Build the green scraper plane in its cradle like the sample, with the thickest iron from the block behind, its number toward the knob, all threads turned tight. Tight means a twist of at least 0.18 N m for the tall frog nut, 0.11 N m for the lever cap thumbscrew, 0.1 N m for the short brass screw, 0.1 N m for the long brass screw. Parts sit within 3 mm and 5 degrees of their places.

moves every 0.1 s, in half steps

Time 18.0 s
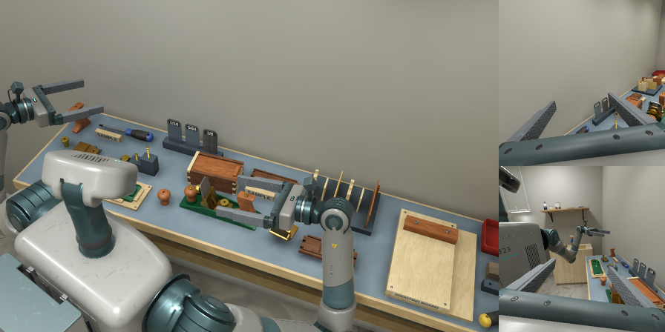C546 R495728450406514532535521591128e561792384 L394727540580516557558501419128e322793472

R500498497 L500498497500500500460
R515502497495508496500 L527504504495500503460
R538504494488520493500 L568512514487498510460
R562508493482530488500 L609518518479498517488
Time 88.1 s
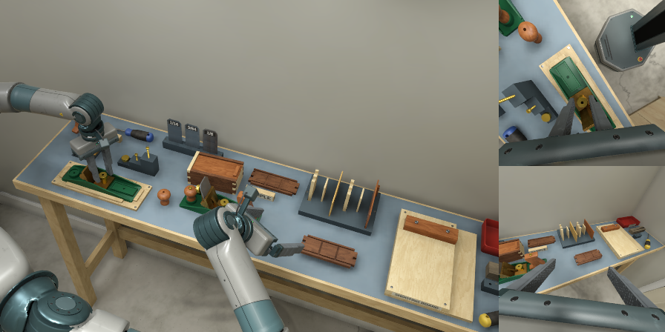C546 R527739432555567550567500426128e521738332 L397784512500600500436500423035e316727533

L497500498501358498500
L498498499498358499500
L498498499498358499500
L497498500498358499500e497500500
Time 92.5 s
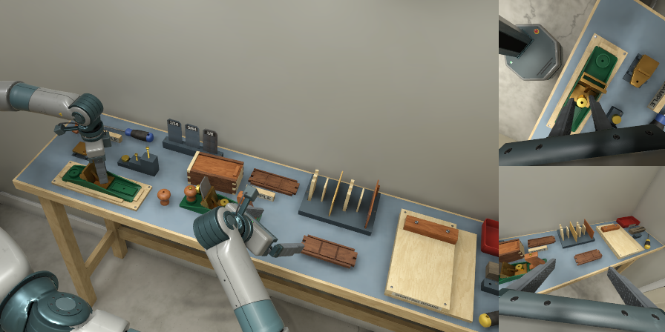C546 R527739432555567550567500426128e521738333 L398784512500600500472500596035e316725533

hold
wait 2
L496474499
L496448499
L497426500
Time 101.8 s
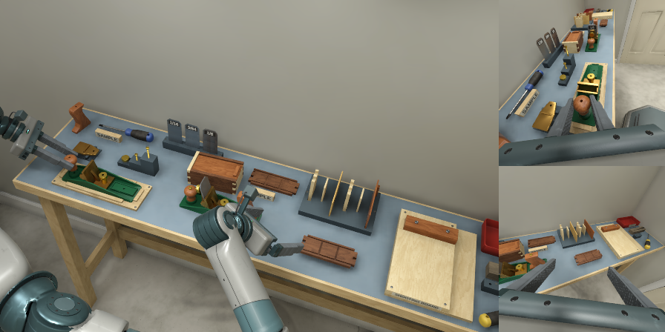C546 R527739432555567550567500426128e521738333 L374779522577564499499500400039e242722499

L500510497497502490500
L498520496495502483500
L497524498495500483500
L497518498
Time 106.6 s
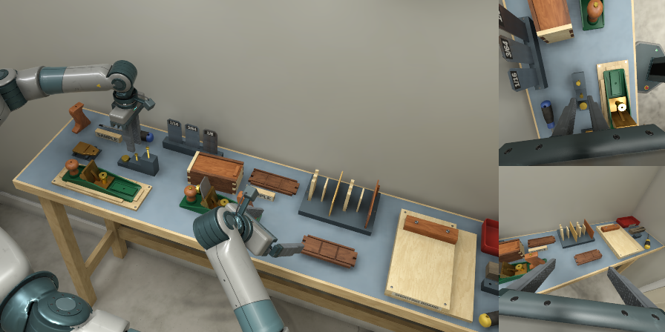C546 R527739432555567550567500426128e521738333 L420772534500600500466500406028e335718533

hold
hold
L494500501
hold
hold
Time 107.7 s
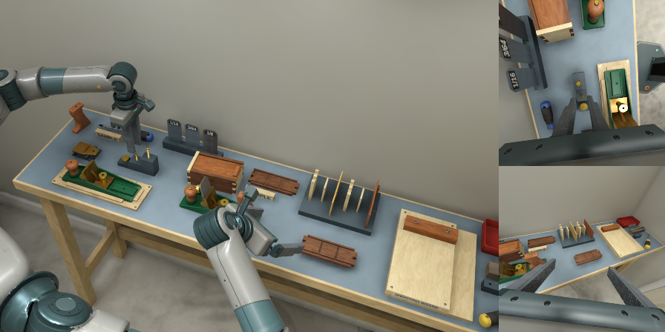C546 R527739432555567550567500426128e521738333 L419775534500600500466500406028e335719533

L498536499
L498528499
L497524500
hold
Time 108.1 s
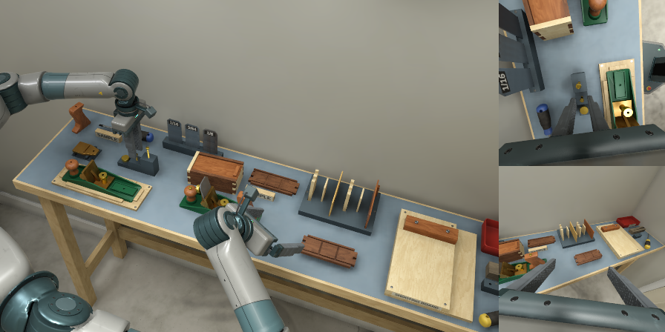C546 R527739432555567550567500426128e521738333 L420780535500600500466500406028e335722533

hold
hold
L498500499500500500472
hold
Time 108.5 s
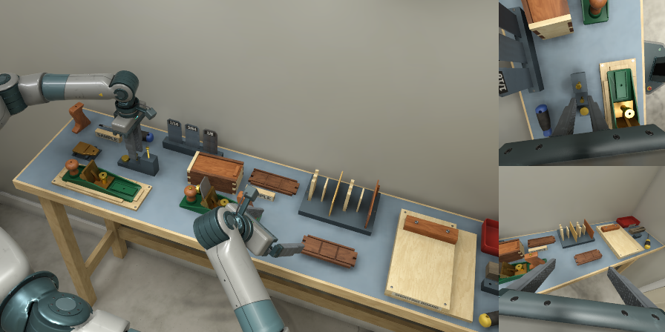C546 R527739432555567550567500426128e521738333 L420781535500600500466500406014e335722533

hold
hold
hold
hold
L497460498
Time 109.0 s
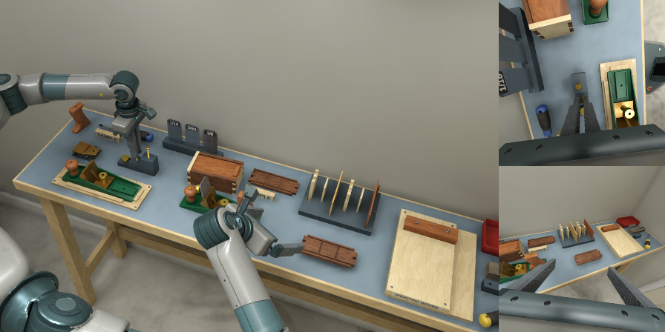C546 R527739432555567550567500426128e521738333 L420781535500600500466500406009e335722533

L497422498
L494386498501496498500
L487380494500490500500e500424497
L471396492500476500500e487420497
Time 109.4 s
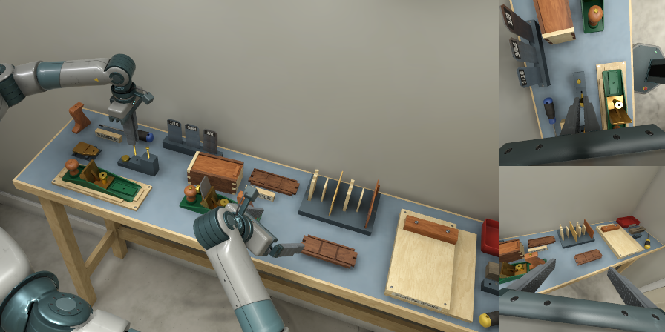C546 R528739432555567550567500426128e521738333 L419765534500600500469500405009e335715533

L458422489500464500500e466434498
L447454486500456500500
L443478485500452500500
L443492485499450502500
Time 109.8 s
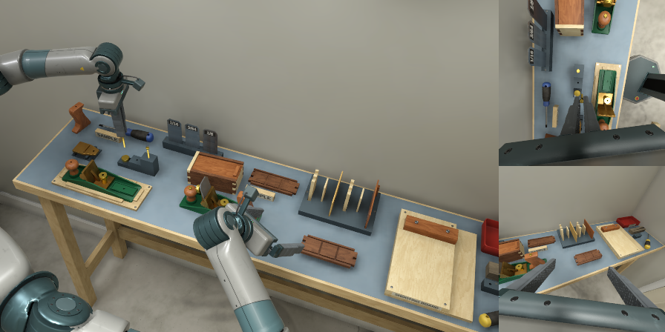C546 R527739432555567550567500426128e521738333 L411757532500600501493501400009e328706533

L443500485499448502500
L443500485499448502500
L443500482500450500500
L441500484500450500500
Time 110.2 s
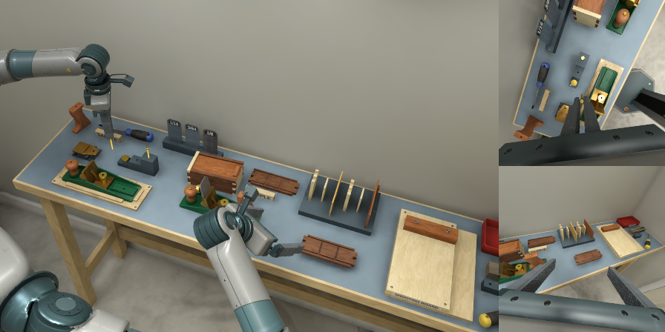C546 R527739432555567550567500426128e521738333 L403757530500600500518500402009e320706533

L443500485500450500500
L443500485498450499500
L444500483498448499500
L444500483500448500500
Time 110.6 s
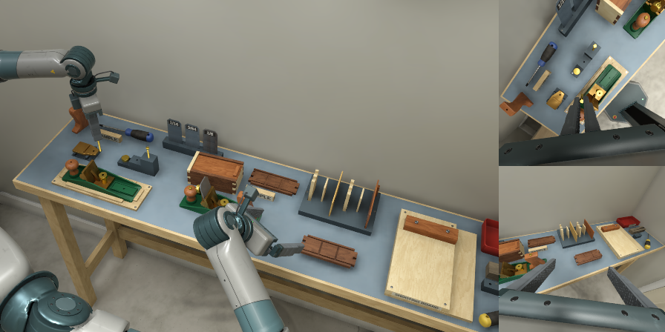C546 R527739432555567550567500426128e521738333 L393758528501600500549500413009e310706532

L444500483500450500500
L444500483499450502500
L444500483499450502500e451496491
L444500483499450502500e449496490
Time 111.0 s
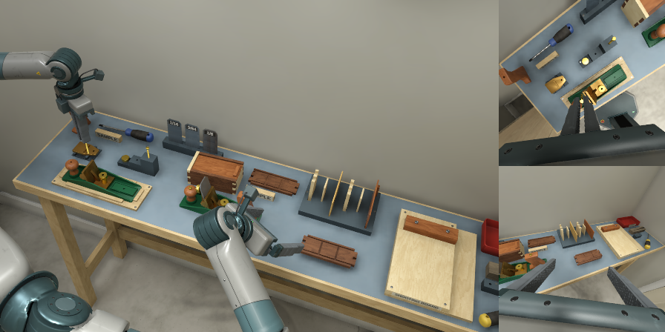C546 R527739432555567550567500426128e521738333 L384758525500600500571500430009e302706531

L443500485500450500500e446494488
L443500482500450500500
L444502483500450500500
L450514486500454500500
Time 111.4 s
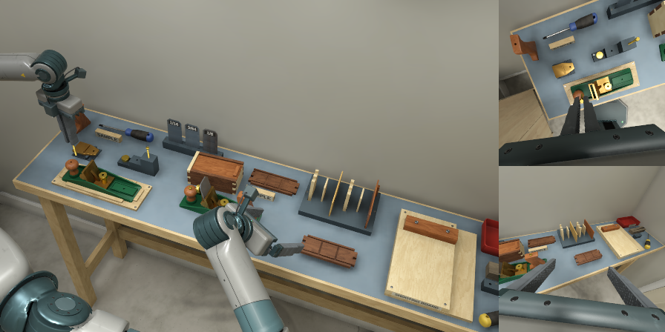C546 R527739432555567550567500426128e521738333 L375758523500600501588500453009e293705529

L459524488500462500500
L472522490500476500500
hold
L494504498
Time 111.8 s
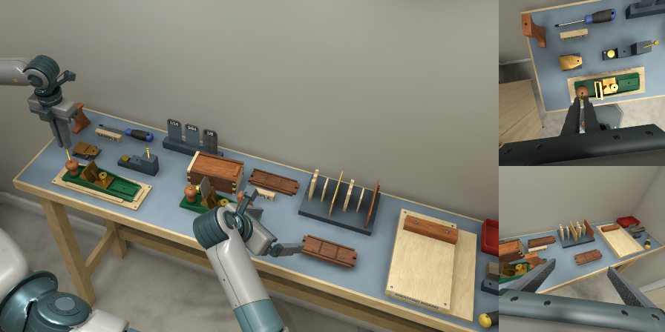C546 R527739432555567550567500426128e521738333 L371761522500600501594500465009e287707528

hold
hold
hold
L500506497
L500516497
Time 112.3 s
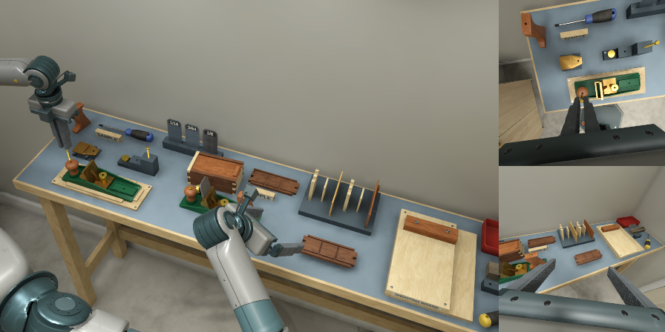C546 R527739432555567550567500426128e521738333 L371762522500600501594500466009e287707528

L500520497
L501518498
hold
L498504499
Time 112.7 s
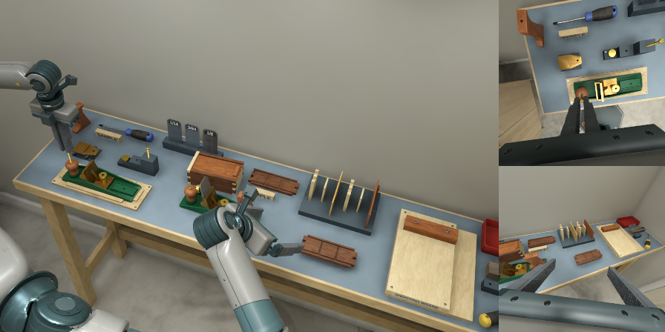C546 R527739432555567550567500426128e521738333 L371765522500600501594500465009e287709528

hold
hold
hold
L498524499
L498548499
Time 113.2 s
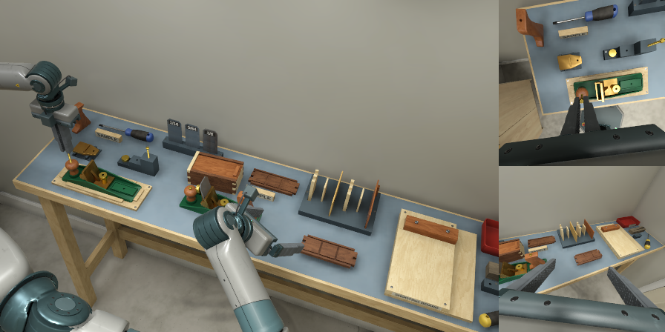C546 R527739432555567550567500426128e521738333 L371767522500600501594500465009e287709528

L497562498
L498556499
L498542499
L500528497
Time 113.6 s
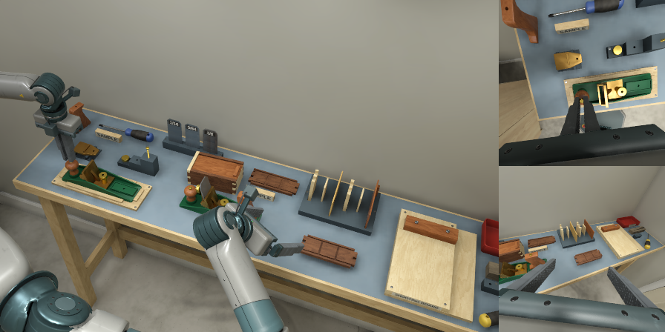C546 R527739432555567550567500426128e521738333 L371775522500600500594500465009e287714528

L500516497
hold
L498502499
hold
hold
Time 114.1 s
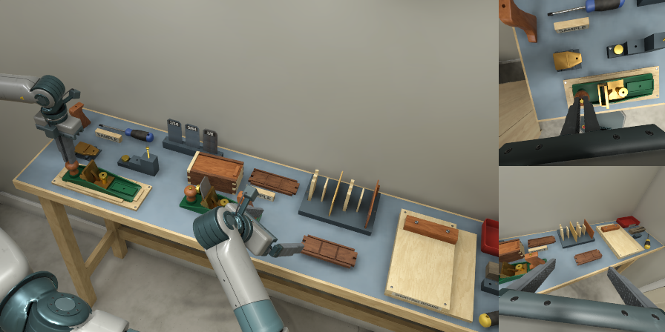C546 R527739432555567550567500426128e521738333 L371777521500600501594500465009e287715528

L498500499498542499500
L498500499498586499500e503500500
L498500499500620500500
L498500499500634500500
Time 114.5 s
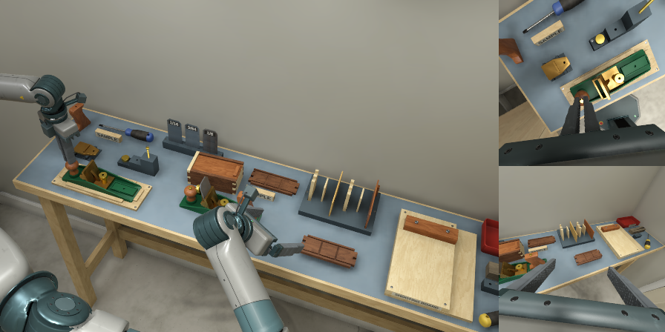C546 R527739432555567550567500426128e521738333 L371777521500600500570500428009e286715528

L498500499500638500500
L498500499500640500500e504504501
L498500499500640500500
L498500499500638500500
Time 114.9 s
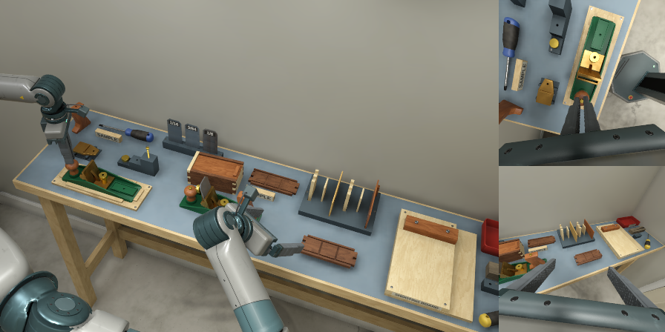C546 R527739432555567550567500426128e521738333 L371777522500600500508500400009e286716528

L498500499500638500500e504500501
L498500499502638501500
L498500499500638500500
L498500499500638500500
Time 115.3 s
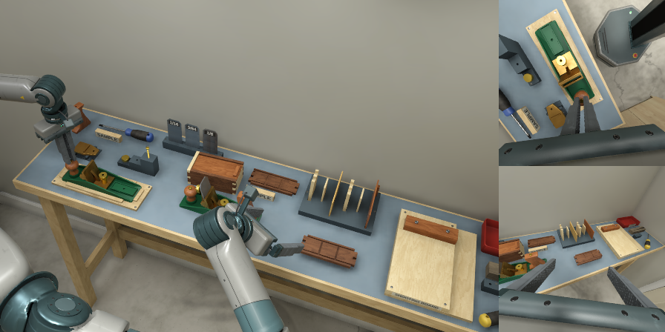C546 R527739432555567550567500426128e521738333 L371777522500600500429500430009e287716528

L498500499500638500500e502506501
L500500500500638500500
L500500500500638500500
L500500500500638500500e506504502
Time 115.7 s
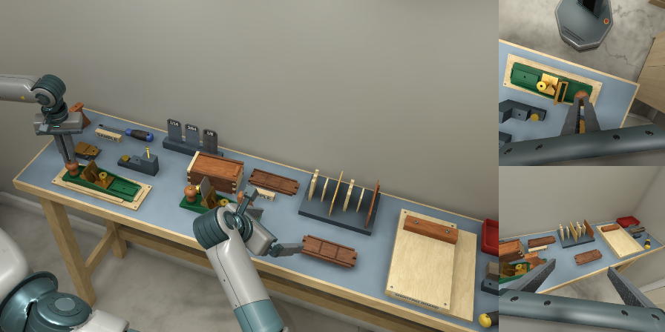C546 R527739432555567550567500426128e521738333 L371777522500600500400500500009e287717528

L500500500501638498500
L498500499501638498500
L498500499501638498500e503502500
L498500499500632500500
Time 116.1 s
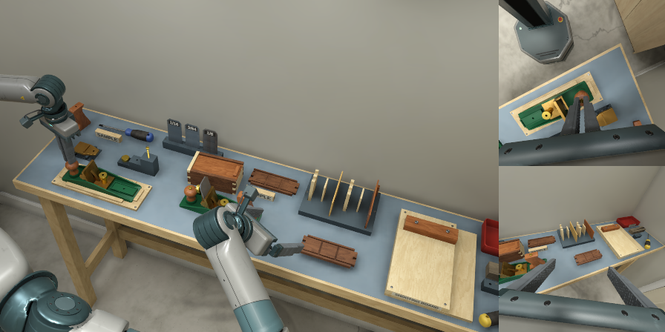C546 R527739432555567550567500426128e521738333 L371777522500600500422500563009e287718528

L498500499500596500500
L498500499500554500500
hold
hold
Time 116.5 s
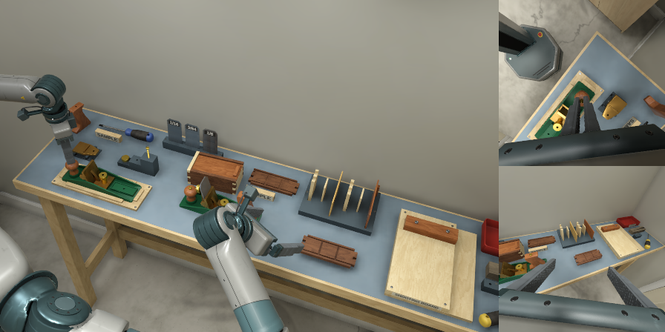C546 R527739432555567550567500426128e521738333 L371777522500600500455500589009e287718528

hold
hold
L498500499500454500510
L498498499500408500500e500496500
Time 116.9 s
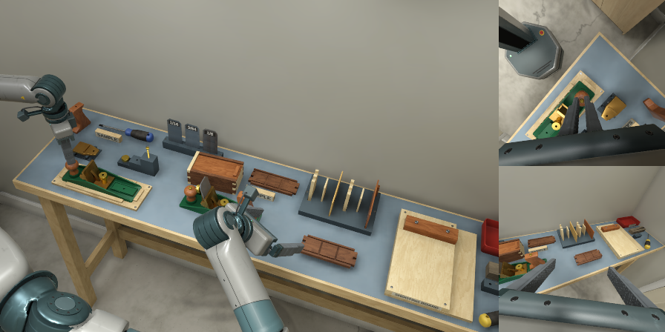C546 R527739432555567550567500426128e521738333 L371777522500600500445500584019e287718528

L498500499500372500500
L498498499500358500500
L498498499500354500500e500494500
L498498499500352500500
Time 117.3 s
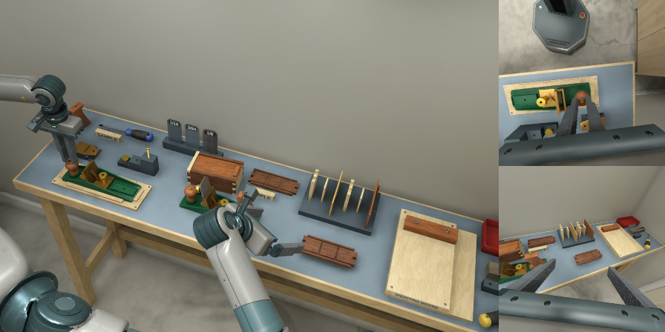C546 R527739432555567550567500426128e521738333 L371777522500600500405500530019e287717528

L498498499500352500500
L498498499500352500500
L500498497500352500500e502498501
L498498499500354500500
